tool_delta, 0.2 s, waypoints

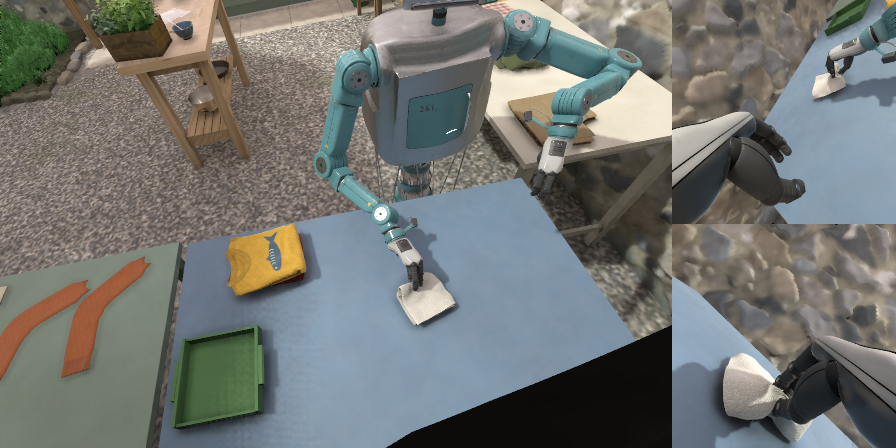R 132 894 434, 19 78 -59, 25 -62 -74, 4, tips 5 29 124, 21 45 124, 1 51 128. L 473 735 634, -1 100 -5, 35 5 94, 36, tips 15 -21 124, 21 -72 125, 4 -73 125. Base. Camera 938, -10 80 60, 99 12 0

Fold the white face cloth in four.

R492493499501502498496t512530490i497486493m504487492 L500500500t500500500i500500500m500499500 B500500500
